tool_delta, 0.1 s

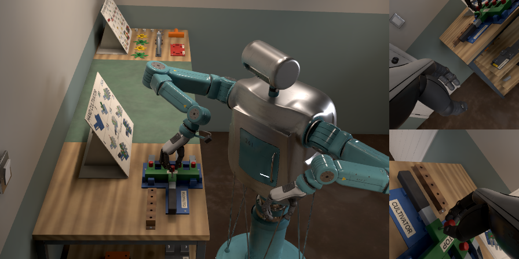R -34 1037 1490, 1 100 3, -92 2 -39, 9, tips 15 32 124, 24 55 126, 6 58 125. L 312 995 1187, 0 100 0, 100 0 -4, 37, tips 15 -21 125, 23 -73 126, 6 -72 125. Base. Camera 1137, 2 50 86, 100 -5 0

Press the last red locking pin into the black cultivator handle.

R500500504500500500491t501514496i498493497m500492496 L500500500500500500501i500500500m499500500 B500500500
